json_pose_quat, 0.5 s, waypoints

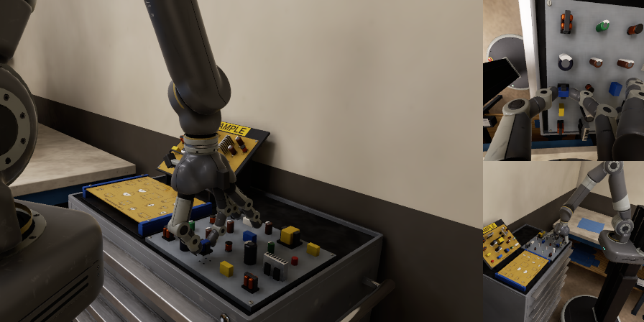R 440 -101 45, 6 -3 -100, 87 -48 7, 16, tips 0 -21 176, 30 115 165, 0 19 178, -30 114 165. Base. Camera -177 -329 378, 93 25 -26, 27 -96 5
{"arm": {"position": [0.440, -0.101, 0.045], "rotation": [0.031, 0.861, 0.508, 0.019], "gripper": 0.016, "thumb": [0.000, -0.021, 0.176], "index": [0.030, 0.115, 0.165], "middle": [0.000, 0.019, 0.178], "ring": [-0.030, 0.114, 0.165]}, "base": [0.000, 0.000, 0.000]}

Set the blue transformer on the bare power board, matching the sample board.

{"arm": {"position": [0.492, -0.017, 0.088], "rotation": [0.029, 0.861, 0.508, 0.017], "gripper": 0.001, "thumb": [0.000, -0.009, 0.171], "index": [0.030, 0.103, 0.173], "middle": [0.000, 0.001, 0.170], "ring": [-0.030, 0.099, 0.175]}, "base": [0.000, 0.000, 0.001]}
